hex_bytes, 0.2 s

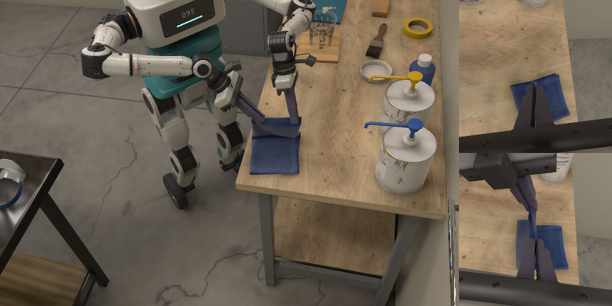R -9 1094 1037, 62 77 -15, -23 0 -97, 5. L 102 1105 1034, 14 94 -32, -22 -28 -93, 4. Camera 2144, -8 77 63, 100 10 0

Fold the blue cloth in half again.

75794A917800800800FFF7D98E399B800800800FE6
